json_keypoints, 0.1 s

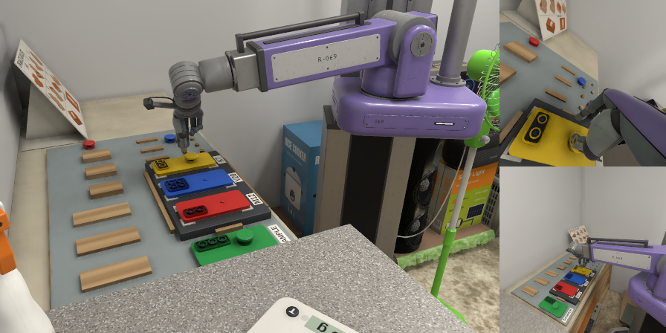R 120 -523 85, 0 0 -100, -96 -27 0, 23, tips 15 28 122, 24 66 123, 6 66 123, -9 32 78, -18 32 70. Base. Camera 1094 -257 526, -89 -8 -45, -9 100 0
{"arm": {"points": [119.9, -523.1, 205.1, 141.1, -517.1, 85.2, 99.7, -528.8, 85.0], "thumb": [14.8, 27.7, 122.1], "index": [24.1, 65.7, 123.3], "middle": [6.1, 65.8, 122.8], "ring": [-8.6, 31.9, 78.4], "little": [-18.3, 32.3, 70.4]}, "base": [0.0, 0.0, 0.000]}

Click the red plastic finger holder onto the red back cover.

{"arm": {"points": [102.1, -573.0, 205.1, 131.1, -563.5, 85.3, 74.2, -582.0, 85.0], "thumb": [14.7, 19.8, 122.1], "index": [24.1, 75.7, 122.8], "middle": [6.1, 75.9, 122.8], "ring": [-8.9, 31.8, 78.4], "little": [-17.7, 32.7, 70.4]}, "base": [0.1, 0.0, 0.000]}
